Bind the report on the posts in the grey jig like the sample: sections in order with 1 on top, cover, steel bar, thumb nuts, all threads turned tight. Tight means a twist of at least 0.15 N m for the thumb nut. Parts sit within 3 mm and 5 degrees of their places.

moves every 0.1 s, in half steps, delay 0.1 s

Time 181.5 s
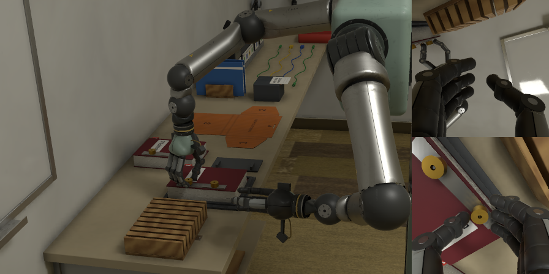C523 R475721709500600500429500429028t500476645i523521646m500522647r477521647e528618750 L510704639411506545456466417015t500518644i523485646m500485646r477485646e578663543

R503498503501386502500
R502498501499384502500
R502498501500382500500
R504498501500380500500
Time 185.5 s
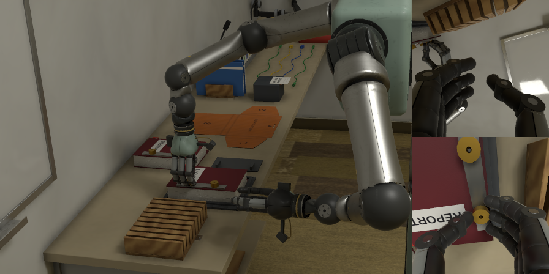C523 R475721710500600500455500411018t500482644i523514645m500518647r477513645e530627751 L510704639411506545456466417015t500518644i523485646m500485646r477485646e578663543

R502498501500614500500t500508497i500499500m500491497r500499500
R500498500501614498500t500506498i500501500m500493498r500501501e501500496
R499498502499616498500t500504499m500495499
R499498502500616500500t500501500i500501500m500499500r500500499e502510499
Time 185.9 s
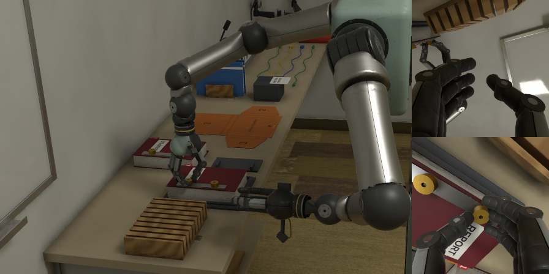C523 R476721709500600500403500474018t500482644i523512645m500518647r477512645e530628751 L510704639411506545456466417015t500518644i523485646m500485646r477485646e578663543

R499498502500608500500t500501500m500501500
R499498502500566500500t500500499r500500499
R502500501500524500500i500501500m500502500r500501500
Rt500500499m500502500r500502500
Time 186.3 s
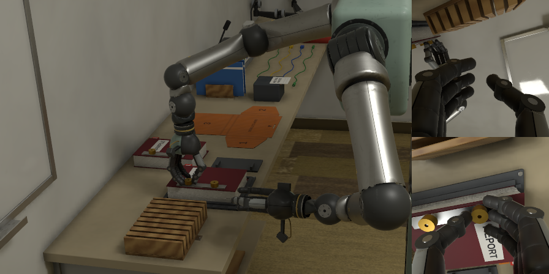C523 R475721710500600500410500544021t500480645i523512645m500518647r477512644e531630751 L510704639411506545456466417015t500518644i523485646m500485646r477485646e578663543

Rt500498499i500504500m500504500r500504500
hold
Rt500498500
R501498502500488500500t500499500
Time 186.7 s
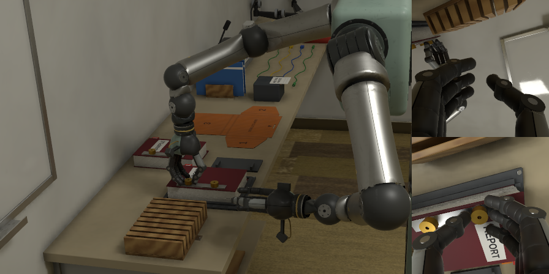C523 R475721709500600500411500545025t500478645i523514645m500521647r477514644e531631751 L510704639411506545456466417015t500518644i523485646m500485646r477485646e578663543

R501498502500444500500i500503500r500503501e496480499
R504498501499402502500i500504501r500504502
R502498501499386502500i500503501
R502498501499382502500e491472495
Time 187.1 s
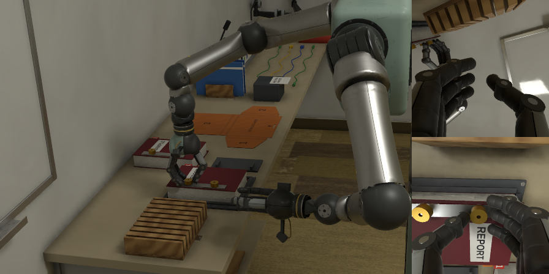C523 R475721709500600500400500508028t500477644i523518645m500522647r477517645e530627751 L510704639411506545456466417015t500518644i523485646m500485646r477485646e578663543

R502498501499382502500i500502501m500499500r500502501
R502498501499380502500r500502500
R502498501499380502500r500502500
R502498501499380502500e491466489
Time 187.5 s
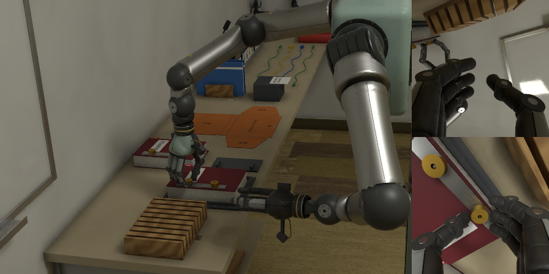C523 R475721710500600500431500428027t500477644i523520646m500522647r477520646e529622751 L510704639411506545456466417015t500518644i523485646m500485646r477485646e578663543

R504498501501380502500
R502498501501382502500
R502498501499380502500
R502498501499382502500
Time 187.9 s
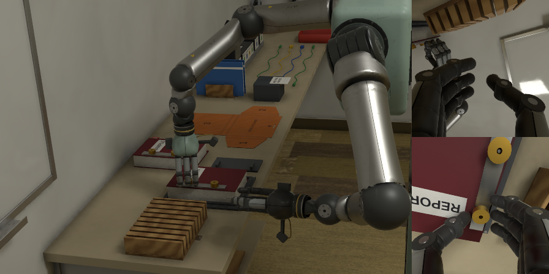C523 R475721710500600500513500401027t500477644i523521647m500521647r477521646e527615749 L510704639411506545456466417015t500518644i523485646m500485646r477485646e578663543

R502498501499380502500e493464481
R504498501501380502500
R504496501501382502500
R502498501500384500500
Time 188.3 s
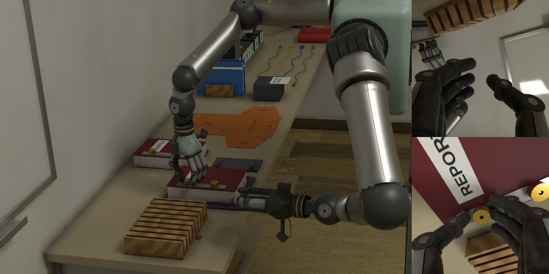C523 R475721710500600500586500448027t500477644i523521647m500521647r477521646e526607745 L510704639411506545456466417015t500518644i523485646m500485646r477485646e578663543

R502498501500384500500
R502498501499384502500
R504498501499388502500e499488489
R504498501499388502500e500502500
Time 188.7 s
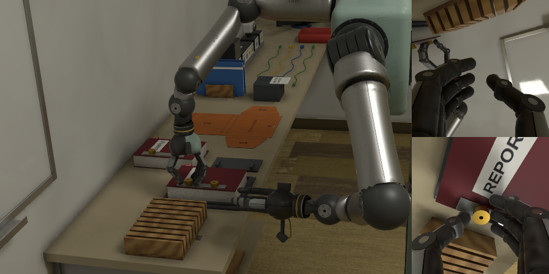C523 R475721709500600500595500532027t500477644i523521647m500521647r477521646e525601741 L510704639411506545456466417015t500518644i523485646m500485646r477485646e578663543

R502498501499388502500e499502502
R501498502499388502500e499502496
R504500501499386502500e500502500
R502498501499388502500i500499500m500499499e499498496
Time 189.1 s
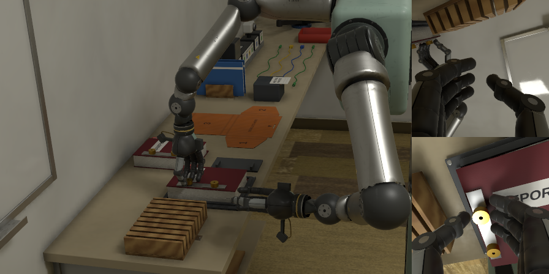C523 R475721710500600500538500592027t500477644i523521647m500521647r477521646e525600741 L510704639411506545456466417015t500518644i523485646m500485646r477485646e578663543

R502498501499388502500t500503500i500496500m500495499r500496500e499500496
R502498501499388502500t500504500m500495500e498498491
R502498501499448502500i500496500r500496500e501514511
R501498502500540500500t500499500i500499500m500501500r500501500e503544532
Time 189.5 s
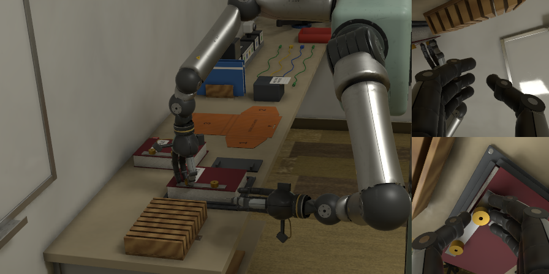C523 R475721709500600500457501590022t500479644i523518647m500519646r477519646e525600740 L510704639411506545456466417015t500518644i523485646m500485646r477485646e578663543

R503500503501600498500t500507497i500496498m500497498r500497499
R503500503501616498500t500515494i500492497m500492497r500493498
R501498502500620500500t500522490i500489496m500488496r500489496
R503498503501620498500t500521490m500486495r500490496
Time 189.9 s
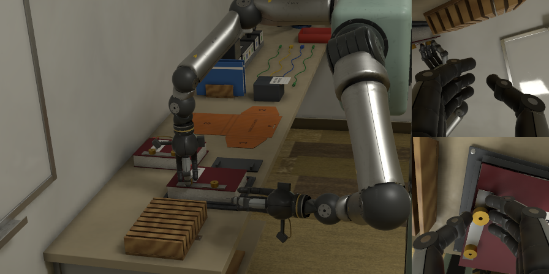C523 R475721709500600500509500600020t500482644i523514645m500519646r477516646e526608746 L510704639411506545456466417015t500518644i523485646m500485646r477485646e578663543

R505498504501620498500t500520491i500493497m500484494r500492497
R505498504501614498500t500516493i500497499r500497499e505524506
R505498504500614500500t500512496i500500501m500486496r500501501
R506498502500618500500t500510497i500503502m500488497r500503502
